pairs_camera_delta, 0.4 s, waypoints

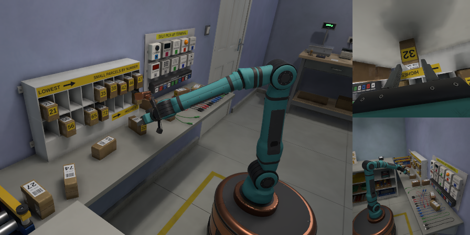R -179 26 1339, -59 29 76, -71 26 -65, 51. Base. Camera 728, 9 -89 -46

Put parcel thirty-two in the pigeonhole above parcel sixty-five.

position x=-8 y=+29 z=+20 rotation rx=+0.0 ry=+0.0 rz=+0.1 grip=-4 | base forward=+0 left=+0 turn_left=+0.0
